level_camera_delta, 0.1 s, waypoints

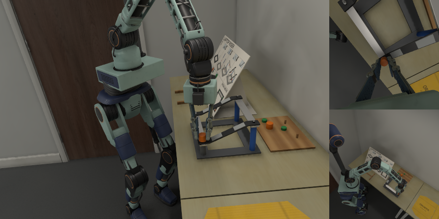R 76 469 710, 0 100 -1, 96 0 -29, 24. Base. Camera 566, -5 46 89, 99 11 0

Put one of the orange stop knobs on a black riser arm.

R502500500499554498476 B500500500
